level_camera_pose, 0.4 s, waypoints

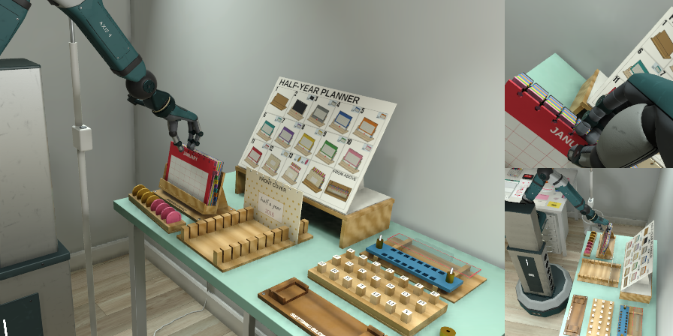R -166 423 1319, 9 99 11, 77 -14 63, 13, tips 15 33 124, 21 61 126, 4 61 125. Base. Camera 603, 2 34 94, 100 -5 0
R459606580509599511577486563013t500500500i500500500m500500500 B500500500

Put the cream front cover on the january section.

R472601586506600506577492563001t501506499i500495499m500497499
